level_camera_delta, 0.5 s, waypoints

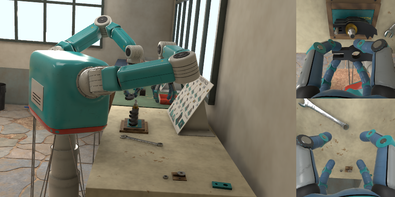R 91 334 1410, 1 100 0, 79 0 -61, 68, tips 0 -40 123, 41 0 123, 0 41 123, -40 0 123. L -55 378 1642, 1 100 0, 73 -1 -68, 36, tips 0 27 123, 19 0 122, 0 -22 122, -30 0 123. Base. Camera 549, 2 23 97, 100 -8 0

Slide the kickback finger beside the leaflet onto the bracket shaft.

R500500500500500500499t500499500i500500500m500500500r500500500 L523503506498500500485t500482492i478500488m500524488r525500489 B500500500
